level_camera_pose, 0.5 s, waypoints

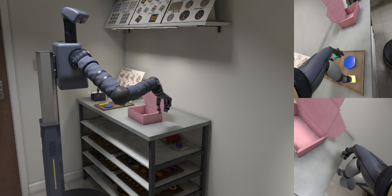R 100 478 1651, 1 100 0, 70 0 71, 41, tips 15 19 124, 24 75 126, 6 75 125, -10 40 66, -21 39 59. L -365 510 2204, 2 100 -3, -94 3 35, 80, tips 15 1 125, 24 -94 126, 6 -95 125, -10 -40 66, -21 -39 60. Base. Camera 1457, 0 23 97, 100 0 0
R525619663501600500570500571041t500500500i500500500m500500500r500500500l500500500 L409628801502600497406503535080t500500500i500500500m500500500r500500500l500500500 B500500500

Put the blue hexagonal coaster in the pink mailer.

R525619663500600500570500571041i500501500 L417639798502600498407502536079t500497500i500501500m500501500l500501499
